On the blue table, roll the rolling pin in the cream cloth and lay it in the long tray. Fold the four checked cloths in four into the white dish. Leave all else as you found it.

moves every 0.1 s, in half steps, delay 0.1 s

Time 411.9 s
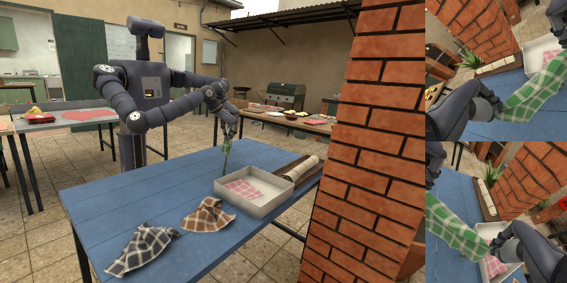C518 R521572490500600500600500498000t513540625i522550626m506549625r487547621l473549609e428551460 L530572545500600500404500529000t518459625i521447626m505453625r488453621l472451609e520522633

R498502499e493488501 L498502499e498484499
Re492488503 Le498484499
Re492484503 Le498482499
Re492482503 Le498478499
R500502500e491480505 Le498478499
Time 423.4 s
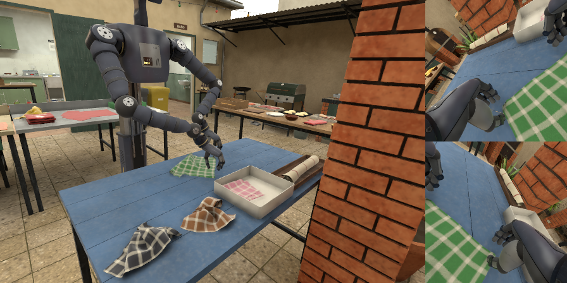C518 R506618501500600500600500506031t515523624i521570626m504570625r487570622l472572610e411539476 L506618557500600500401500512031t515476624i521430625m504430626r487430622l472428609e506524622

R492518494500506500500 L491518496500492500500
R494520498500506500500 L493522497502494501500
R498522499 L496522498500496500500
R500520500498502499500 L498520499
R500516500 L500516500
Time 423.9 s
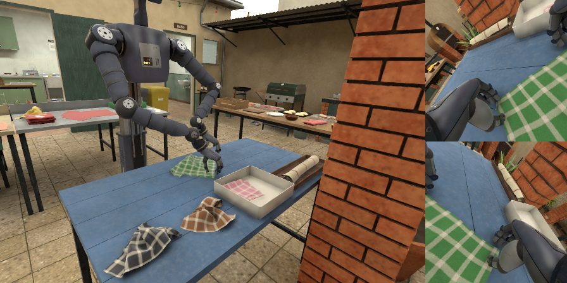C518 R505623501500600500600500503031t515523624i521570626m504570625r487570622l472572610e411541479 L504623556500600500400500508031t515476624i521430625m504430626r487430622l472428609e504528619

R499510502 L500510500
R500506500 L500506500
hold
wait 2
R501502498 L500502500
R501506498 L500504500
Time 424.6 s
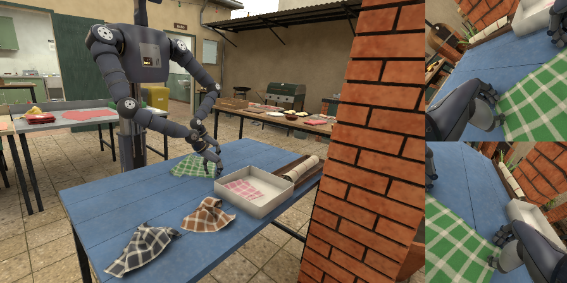C518 R505625501500600499600500503031t515523624i521570626m504570625r487570622l472572610e411541481 L505625556500600500400500508031t515476624i521430625m504430626r487430622l472428609e503529618

R500510500 L500506500
R499512502 L500504500
R497512501 L498504499
R498512499 L500506500i500499500
hold
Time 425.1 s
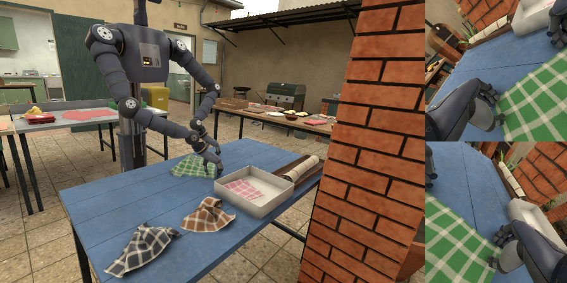C518 R505626501501600499600500503032t514523624i521570626m504570625r487570622l472572610e412541482 L504625556500600500400500508031t515476624i521430625m504430626r487430622l472428609e503529618

R498510499t502501501
hold
R498508499
hold
Rt503501500 Li500500501
Lt500500501
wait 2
R498508499t501506500i500494500m500495500r500495500l501495500 Lt500494500i500506500m500506500r500505500l500505500
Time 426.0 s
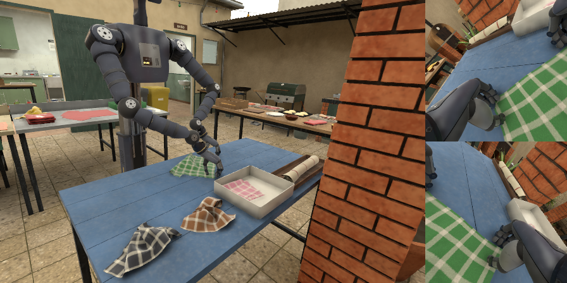C518 R505626501500600499600500503031t514524625i521570626m504570625r487570622l472572610e412541482 L504625556500600500400500508031t515476625i521431626m504430626r487430622l472428609e503529618

Lt500493500
R500506500i500494500m500495500r500495500l500494499 Lt500493499i500507499m500506499r500505500l500505500
R500506500t501506500i500494500m500495500r500495500l500494499 L499504502t500494499i500507499m500506499r500505500l500505500
Rt500506500i500494500m500495500r500495500l500495500 Lt501494500i500506500m500505500r500505500l500505500
Rt500506500i500494500m500495500r500495500l500496500 L502504501m500504500r500505500l500505500
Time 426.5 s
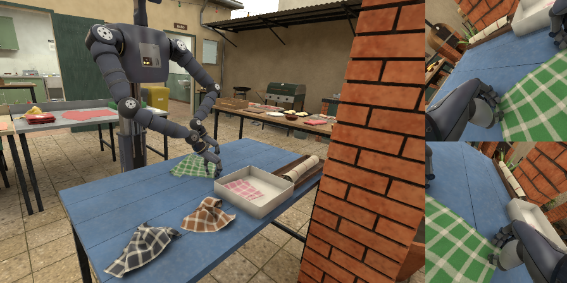C518 R505625501500600499600500503017t515529625i521560626m504562625r487562622l472563609e412541481 L504625556500600500400500508014t515468624i521439626m504440625r487438622l472436609e503529618

R498506499t500507500i500494500m500495500r500495500l500496500 L500506500t500495500i500506500m500505500r500505500l500505500
Rt501507500i500493500m500495500r500495500l500495500 Lt500494499i500507499m500505500r500505500l500505500
Rt501507499i500493499m500495500r500495500l500495500 L499506502t500494499i500507499m500505500r500506500l500505500
Rt501508499i500492498m500495500r500494500l500495500 Lt500495500i500506500m500505500r500506500l500505500
Rt500508499m500495500r500494500l500495500 Li500505500m500505500r500506500l500505500
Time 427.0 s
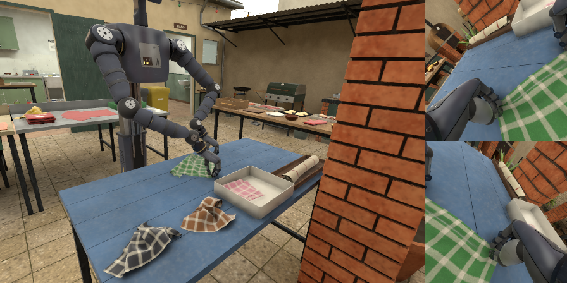C518 R505625501500600499600500503002t515535625i521552626m504554626r487554622l472556609e412541481 L505625556500600500400500508000t515462625i521446626m504447625r487446622l472444609e503529618

Rt500503499m500494500r500494500l500495500 Lt500495500i500501499m500505500r500506500l500505500
Ri500499500m500494500r500495500l500495500 Lt500492499m500505500r500505500l500505500
Rt501513496i499495498m500498498 Lt500490497i500508498m500502499l500504500
R498506499t503529489i498487494m500495496 Lt502476489i499516494m501506496
Rt505541480i498480490m501492494 L499504502t505463480i497523490m501510494
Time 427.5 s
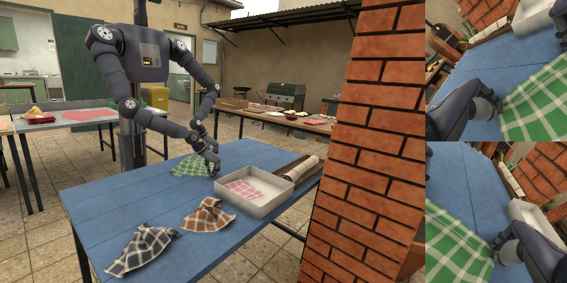C518 R505625501501600499600499503000t514538625i520550625m504550625r487547622l472549609e412541481 L504625556500600500400500508000t516457624i522450625m504449626r487453622l472451609e503529618

Rt506542477i499478489m501490494 L499504502t505462477i496522489m501512493
R499506497 Lt506468480
L502504501i496521489
R498508499t506540477i498476488m502489494 L502506501m502509495
hold
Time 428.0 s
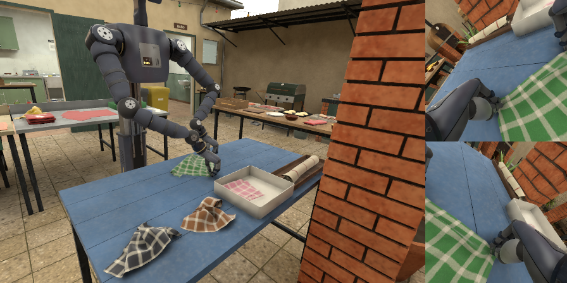C518 R505625501501600500600499503000t515542624i521551626m504550625r487547622l472549609e412541481 L504625556500600500400500508000t514449621i522452625m504452624r487453622l472451609e503529618

hold
R499508497 Lt506472482
hold
R498508499
hold
hold
hold
R498506499
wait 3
R498504499 L501502503
R498502499 L501500503
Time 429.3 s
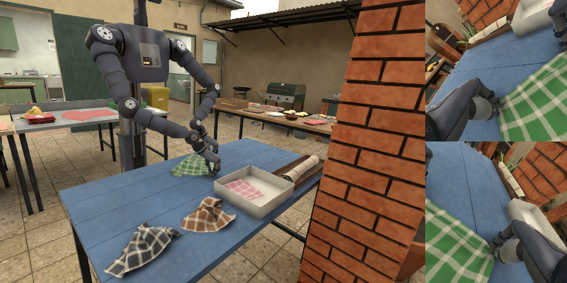C518 R505625501501600499600499503000t515542624i521551626m506550625r487547622l472549609e412541481 L504625556500600500400500508000t514449621i522452625m505452624r487453622l472451609e503529618

R498496499 L502494501
R498488499 L500486500
R500480500 L501478498
R500474500 L501474498
R498472499 L500472500
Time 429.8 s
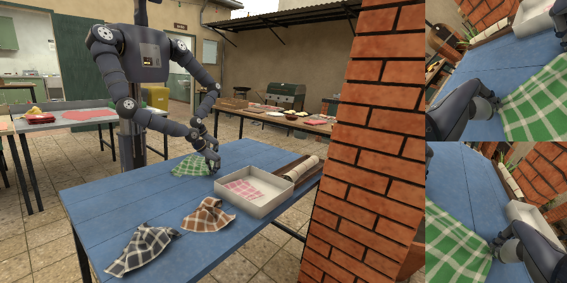C518 R505620501500600499600500503000t515542624i521551626m506551625r487547622l472549609e410541479 L504620556500600500400500508000t514448621i522451625m505452624r487453622l472451609e504528620

R497472501500502500500 L500472500500502500500
R497472501 L498472499
R496474500502502501500 L498474499500502500500t503486493i498511495m500504498r500496500l500498500
R494474500502504501500 L500474500500502500500l500496500
R494474500 L500474500500502500500t503488494i497510495m500503498e512486503
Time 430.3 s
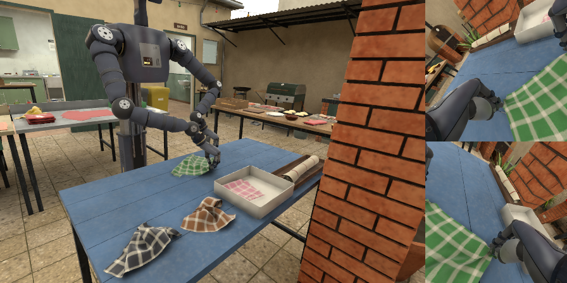C518 R504613501500600500600500500000t515542624i521551626m506551625r487547622l472549609e407541476 L504612556500600500400500510000t515448621i523451625m504452624r487450622l472448609e506524623

R495478502500502500500 L498478499500502500500t501492496i498507497m500502499l500498500
R496482500 L498482499502502501500t501495496i499506498m499502499
R496488500 L500488500t500500498i500503499m499500500
R496494498 L500494500t499507501i499499500m499498501
R498498499 L500498500t499506501i500499500
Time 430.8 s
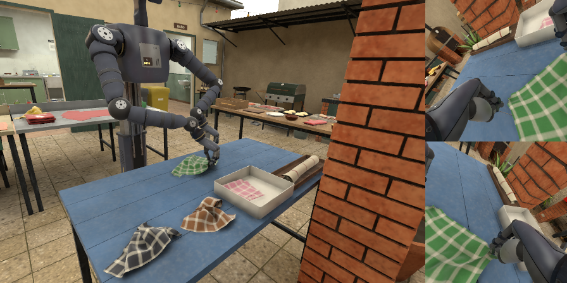C518 R503609501500600500600500499000t515542624i521551626m506551625r487547622l472549609e405541474 L504609556500600501401500511000t514451620i523452625m503452624r487449622l472447609e507522623

Lt499505501
Li501498501
Lt498505501i501497501
Li502496501m499497502
L500502500500502500500t497512502i502492502m499492503r500494500l499494501
L499504497t497524502i502481504m499479504r500486501l499488501
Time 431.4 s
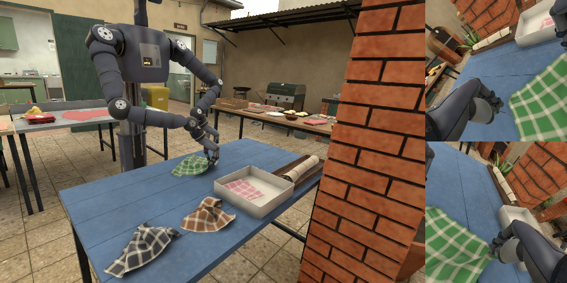C518 R503609501500600500600500499000t515542624i521551626m506551625r487547622l472549609e405541474 L504609556500600501401500512000t514453620i524451625m503451624r487448622l472446609e507522623

L502506496498502499500t497530502i503476504m499476503r500483500l500480500
L502510494498504499500t500521501i501479502m500482500r500483499l500485500
L501514492500504500500i498488499m501491499r500489499l501491499
L500516489500506500500t502503501i498494498m501496499l501495499
L502518490500506500500i498496498m501499499
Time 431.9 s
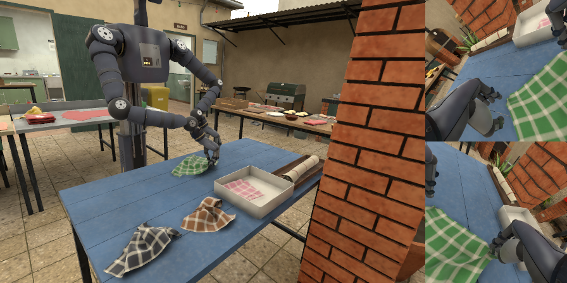C518 R503609501500600500600500499000t515542624i521551626m506551625r487547622l472549609e405541474 L505612554500600500401500515042t512483622i524426628m503425626r487426622l472425609e507523622

L504518491500506500500t502499501i498499498
L502518490498506499500
L503516488498506499500t501499501
L503516488500504500500
L503518488500506500500m501500500
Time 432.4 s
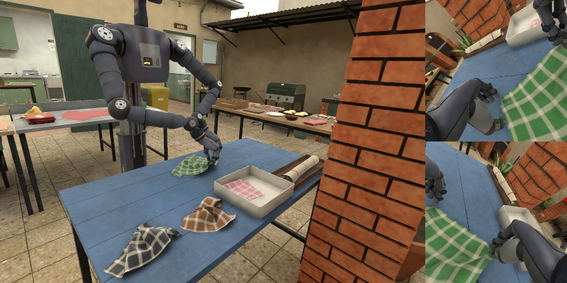C518 R503609501500600500600500499000t515542624i521551626m506551625r487547622l472549609e405541474 L505617551500600499402500520041t514482624i522425626m503425626r487426622l473423609e506525619

L503518488500506500500t501499501i499501499
L502518490500506500500
L500518494500504500500
L499518497500504500500e500504489
L499516497
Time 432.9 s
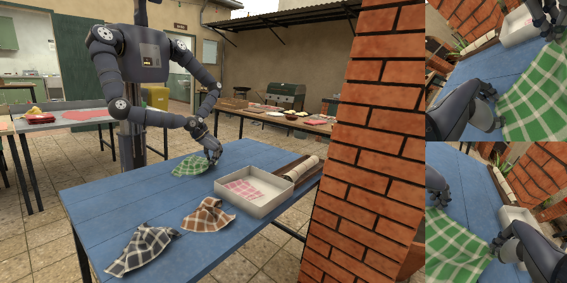C518 R503609501500600500600500499000t515542624i521551626m506551625r487547622l472549609e405541474 L506622548500600500403500526040t515481625i521426625m504425626r487426622l473423609e505527617

L501512498
L500508500
hold
L500502500
hold
